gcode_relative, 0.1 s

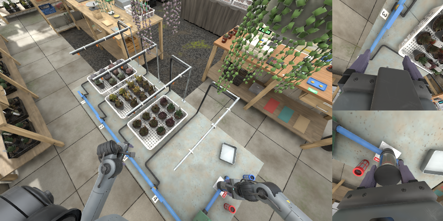R 322 -357 126, 0 0 -100, 95 32 0, 58. L 234 288 250, 9 -8 -99, 99 5 9, 94. Base. Camera 220 26 1004, 45 19 -87, 40 -92 0

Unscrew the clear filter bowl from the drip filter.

T1 G91 G1 X-0.3 Y-0.6 Z0.0 A0.0 B0.0 C0.0 S48.4
